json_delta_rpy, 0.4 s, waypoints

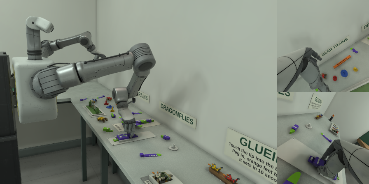R 473 -213 26, 2 -2 -100, -10 -99 2, 10, tips 15 31 134, 17 66 135, 7 48 68, -11 47 60. L 536 365 305, 0 0 -100, -100 0 0, 73, tips 9 10 133, 16 -112 134, 6 -47 80, -11 -44 72. Base. Camera -75 -1167 545, 51 82 -25, 85 -52 4

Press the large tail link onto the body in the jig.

{"right": {"position": {"x": -0.3, "y": -0.2, "z": -11.0}, "rotation": {"roll": 0.2, "pitch": -0.6, "yaw": 0.0}, "grip": 0.00, "thumb": {"thumb_x": 4.7, "thumb_y": 41.3, "thumb_z": -19.8}, "index": {"index_x": 8.5, "index_y": -40.5, "index_z": -23.1}, "middle": {"middle_x": 0.0, "middle_y": -0.5, "middle_z": 0.4}, "ring": {"ring_x": 0.0, "ring_y": -0.6, "ring_z": 0.4}}, "left": {"position": {"x": -0.4, "y": 0.3, "z": 0.1}, "rotation": {"roll": 0.1, "pitch": -0.1, "yaw": 0.0}, "thumb": {"thumb_x": 0.0, "thumb_y": -0.2, "thumb_z": 0.1}, "index": {"index_x": -0.1, "index_y": -0.3, "index_z": 0.7}, "middle": {"middle_x": 0.1, "middle_y": -0.5, "middle_z": 0.7}, "ring": {"ring_x": -0.2, "ring_y": 0.1, "ring_z": 0.1}}, "base": {"forward": -0.1, "left": 0.0, "turn_left": 0.0}}
